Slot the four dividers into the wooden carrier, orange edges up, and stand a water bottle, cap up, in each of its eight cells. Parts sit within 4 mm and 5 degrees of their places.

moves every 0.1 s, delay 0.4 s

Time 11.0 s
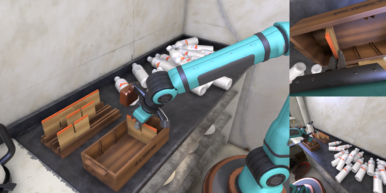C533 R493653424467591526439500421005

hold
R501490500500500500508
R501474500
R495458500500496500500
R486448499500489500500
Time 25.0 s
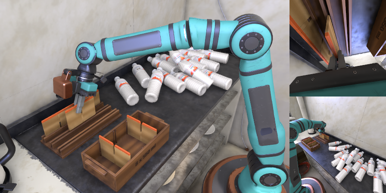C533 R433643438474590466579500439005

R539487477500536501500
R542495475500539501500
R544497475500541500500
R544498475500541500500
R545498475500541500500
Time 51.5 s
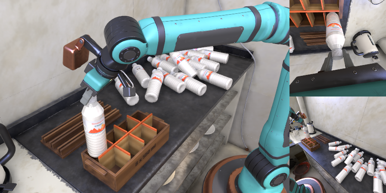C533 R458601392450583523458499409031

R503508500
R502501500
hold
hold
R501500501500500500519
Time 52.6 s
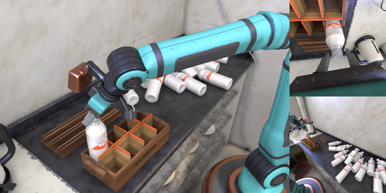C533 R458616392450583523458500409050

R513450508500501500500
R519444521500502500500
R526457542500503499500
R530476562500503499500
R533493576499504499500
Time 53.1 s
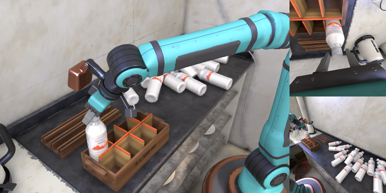C533 R459613392450583523458500409046

R534503582499504499500
R535506584499505499500
R535507585500505499500
R536507585500505499500
R536507586500505499500
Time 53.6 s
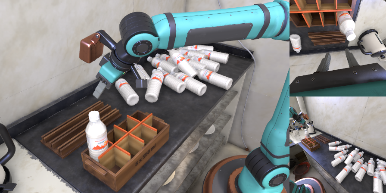C533 R467600407451584524456500410047

R536507585500505498500
R535507585500505498500
R535507585500505498500
R535507585500505499500
R535507585500505499500
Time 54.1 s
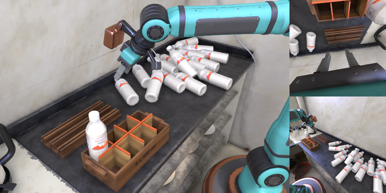C533 R480602438454585526451499413047

R535508585500505499500
R535507585500505499500
R535507586500505499500
R535507586500505498500
R535508586500505498500
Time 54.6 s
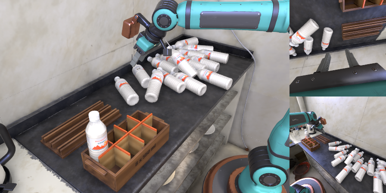C533 R493605469457586527446499416047

R534508585500505498500
R535508585500505499500
R535507585500505499500
R535508585500505499500
R535508586500505498500
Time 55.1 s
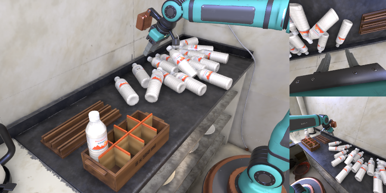C533 R505608501460587528441499419047

R534508586500505498500
R535509586500504498500
R534511585500504499500
R534515583500504499500
R532520579
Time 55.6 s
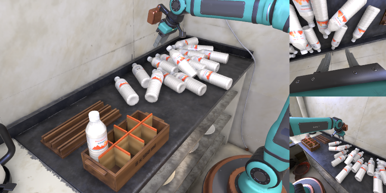C533 R518611532462588530436499423047

R528523567
R522522552
R514516533
R508509517
hold
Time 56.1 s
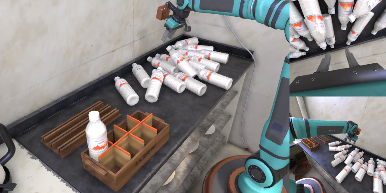C533 R530616563465589531432499426047

hold
hold
hold
hold
hold
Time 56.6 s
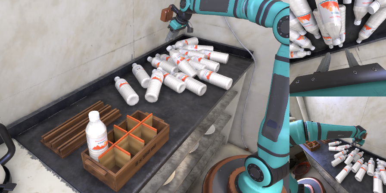C533 R536622577466589531432499427047

R500498498
R499498497
hold
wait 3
R502510497
R502522496
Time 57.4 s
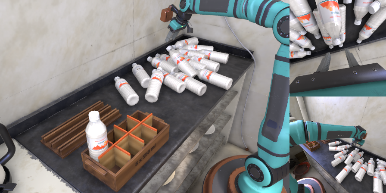C533 R536622577466589531432500427047

R501533498
R498538500
R497536502
R496531502
R498520501
hold
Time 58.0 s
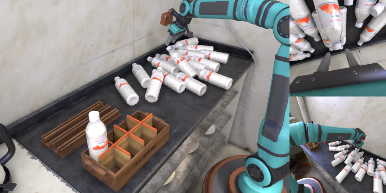C533 R536629576466589531432500427047

hold
hold
R500499499500500500481
hold
hold
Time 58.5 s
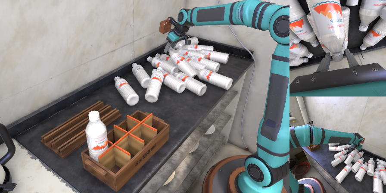C533 R535639577466589531432500427047

hold
R502496498
R508485492500500500496
R517472483
R529459472
R538452464
R546453457
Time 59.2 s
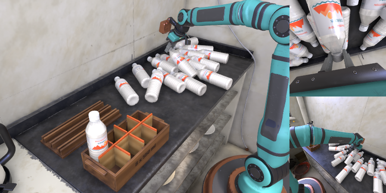C533 R535639577466589531432500427031

R551458453
R554467449500500499500
R555473448
R550472451500500499506
R540464456500500499490
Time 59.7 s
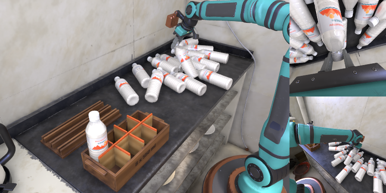C533 R545626568466589531432499427031

R520453459500499499500
R500445458499498499500
R484440455500496500500
R474440451500495500500
R469446446500495500500
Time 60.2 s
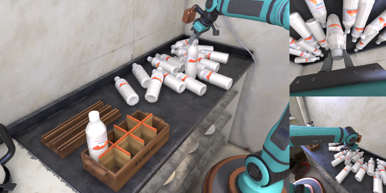C533 R563615551466588532432500427031

R465453441500495500500
R461464437500494501500
R459475433500493501500
R458484431500493501500
R457491430500493500500
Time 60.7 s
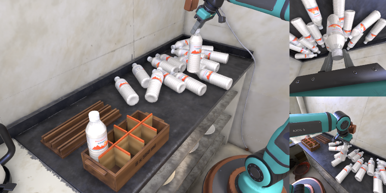C533 R559596534466589530435500424031

R457494429500493500500
R457496429500493500500
R456497429500493501500
R456497429500493501500
R456497429500492501500
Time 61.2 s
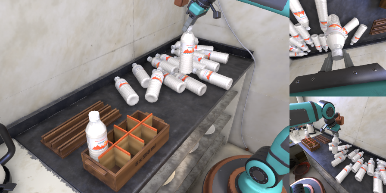C533 R544587511463589527440500420031

R457497428500492500500
R457497428499492500500
R457498428499493500500
R457498429499493500500
R456498429500493500500
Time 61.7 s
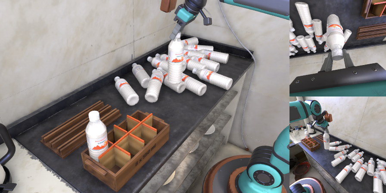C533 R528586485461589525447500415031

R456498429500493500500
R456497428500493500500
R458497428500493501500
R459498427499493500500
R461498426499494500500
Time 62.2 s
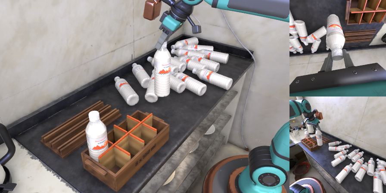C533 R511586460459589521455500411031

R462499425499495500500
R465499424
R467499423
R470499423500498500500
R471499422
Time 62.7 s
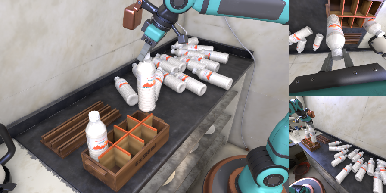C533 R495586434458589517463500407031

R471499422
R473499424
R476499432
R480499443
R487498461
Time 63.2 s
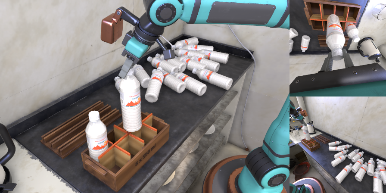C533 R483587406457589516465500406031

hold
hold
hold
hold
hold
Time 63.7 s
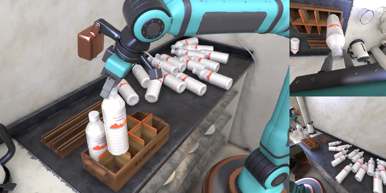C533 R473587382457589516466500406031

hold
hold
R503497501
R503497502
hold
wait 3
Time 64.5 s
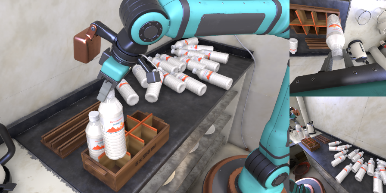C533 R473587380457589516466500406031

R501505503501500502500
R501514504502500504500
R501524504502500504500
R501530503
R501540501
R501548501
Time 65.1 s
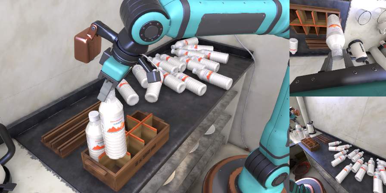C533 R473588380457589516466500406031

R502552501
R502550501
R503540501
R503529500
R503517500
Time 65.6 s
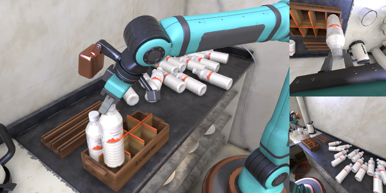C533 R472600381454587517466500406031

hold
hold
hold
hold
R501497500
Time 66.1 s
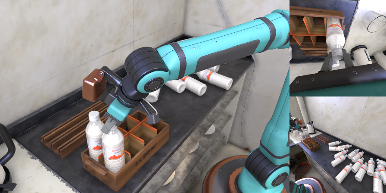C533 R472616381454587517466501406031

hold
hold
hold
hold
hold
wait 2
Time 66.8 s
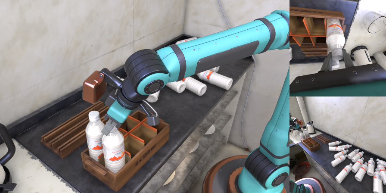C533 R472617381454587517466501406031

R502498501500500500519
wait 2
R501499500
R501496500
R503483499500500501500
R507468501500501501497
R512453511500502500500
R516450525499503499500
